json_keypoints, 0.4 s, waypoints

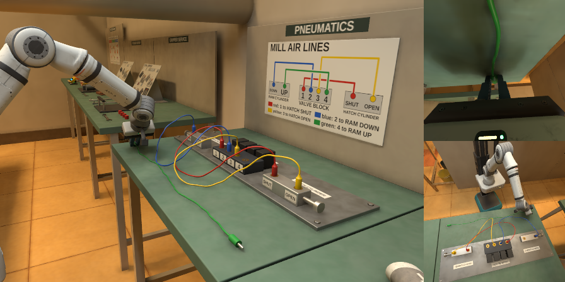R 675 162 16, 17 67 -72, -97 24 -1, 13. Camera 101 -917 362, 65 71 -27, 74 -67 1
{"arm": {"points": [654.7, 80.6, 102.0, 691.0, 157.6, 15.8, 658.7, 165.4, 15.6]}}

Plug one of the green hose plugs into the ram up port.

{"arm": {"points": [616.2, 88.9, 185.8, 687.1, 141.8, 104.1, 670.1, 149.2, 96.6]}}
